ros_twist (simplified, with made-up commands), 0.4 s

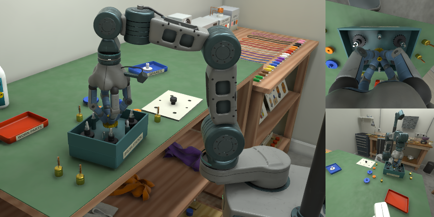R 513 171 1157, 0 0 -100, 79 61 0, 8, tips 0 -14 156, 13 0 157, 0 13 158, -14 0 157. Base. Camera 150 1064 1653, 21 -87 -44, -97 -26 5

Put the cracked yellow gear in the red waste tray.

twist: {linear: {x: 0.046, y: -0.001, z: 0.104}, angular: {x: 0.00, y: 0.00, z: 0.00}}
gripper: {position: 0.000}
thumb: {thumb_x: 0.000, thumb_y: 0.004, thumb_z: -0.002}
index: {index_x: -0.005, index_y: 0.000, index_z: -0.002}
middle: {middle_x: 0.000, middle_y: -0.002, middle_z: -0.002}
ring: {ring_x: 0.004, ring_y: 0.000, ring_z: -0.005}
cmd_vel: {linear: {x: 0.000, y: 0.000}, angular: {z: 0.000}}
